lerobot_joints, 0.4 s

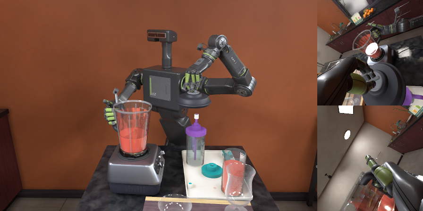R joints 59 -2 -53 72 -26 -17 164, 631 191 1242, 21 94 26, 97 -23 6, 0, tips 64 96 80, 22 38 61, 5 38 53, -12 36 51, -28 41 63. L joints 130 78 -79 98 108 -100 2, 374 392 1311, 0 0 -100, -90 44 0, 4, tips 15 -40 124, 24 -58 125, 7 -60 125, -10 -43 56, -22 -42 51. Torso joints 476. Base. Camera 1359 932 1604, -76 -57 -31, -59 80 -1
{"right_j1.pos": 59.2, "right_j2.pos": -2.2, "right_j3.pos": -53.3, "right_j4.pos": 72.5, "right_j5.pos": -26.4, "right_j6.pos": -17.1, "right_j7.pos": 164.0, "right_grip.pos": 0, "right_thumb_x.pos": 64.2, "right_thumb_y.pos": 95.9, "right_thumb_z.pos": 79.6, "right_index_x.pos": 22.3, "right_index_y.pos": 37.8, "right_index_z.pos": 61.4, "right_middle_x.pos": 5.3, "right_middle_y.pos": 37.7, "right_middle_z.pos": 53.4, "right_ring_x.pos": -11.8, "right_ring_y.pos": 36.3, "right_ring_z.pos": 50.8, "right_little_x.pos": -28.1, "right_little_y.pos": 41.0, "right_little_z.pos": 63.3, "left_j1.pos": 129.6, "left_j2.pos": 78.3, "left_j3.pos": -79.3, "left_j4.pos": 97.9, "left_j5.pos": 107.9, "left_j6.pos": -99.8, "left_j7.pos": 2.0, "left_grip.pos": 4, "left_thumb_x.pos": 15.1, "left_thumb_y.pos": -39.9, "left_thumb_z.pos": 124.3, "left_index_x.pos": 23.7, "left_index_y.pos": -58.4, "left_index_z.pos": 125.3, "left_middle_x.pos": 6.5, "left_middle_y.pos": -59.8, "left_middle_z.pos": 124.6, "left_ring_x.pos": -9.9, "left_ring_y.pos": -43.1, "left_ring_z.pos": 56.1, "left_little_x.pos": -22.0, "left_little_y.pos": -42.1, "left_little_z.pos": 50.8, "t1.pos": 476.1, "forward.pos": 0.0, "left.pos": 0.0, "turn_left.pos": 0.0}

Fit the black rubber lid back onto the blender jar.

{"right_j1.pos": 55.6, "right_j2.pos": -4.0, "right_j3.pos": -49.5, "right_j4.pos": 71.5, "right_j5.pos": -30.7, "right_j6.pos": -13.8, "right_j7.pos": 164.1, "right_grip.pos": 0, "right_thumb_x.pos": 64.1, "right_thumb_y.pos": 96.1, "right_thumb_z.pos": 79.9, "right_index_x.pos": 22.3, "right_index_y.pos": 39.7, "right_index_z.pos": 64.8, "right_middle_x.pos": 5.4, "right_middle_y.pos": 39.2, "right_middle_z.pos": 58.9, "right_ring_x.pos": -11.8, "right_ring_y.pos": 37.7, "right_ring_z.pos": 55.8, "right_little_x.pos": -28.1, "right_little_y.pos": 41.7, "right_little_z.pos": 65.0, "left_j1.pos": 129.4, "left_j2.pos": 76.6, "left_j3.pos": -79.3, "left_j4.pos": 96.6, "left_j5.pos": 107.3, "left_j6.pos": -99.6, "left_j7.pos": 2.9, "left_grip.pos": 0, "left_thumb_x.pos": 17.8, "left_thumb_y.pos": -55.1, "left_thumb_z.pos": 118.5, "left_index_x.pos": 22.0, "left_index_y.pos": -48.8, "left_index_z.pos": 121.8, "left_middle_x.pos": 5.6, "left_middle_y.pos": -52.5, "left_middle_z.pos": 121.6, "left_ring_x.pos": -10.1, "left_ring_y.pos": -42.5, "left_ring_z.pos": 56.0, "left_little_x.pos": -21.6, "left_little_y.pos": -42.2, "left_little_z.pos": 50.7, "t1.pos": 476.2, "forward.pos": 0.1, "left.pos": 0.0, "turn_left.pos": 0.0}
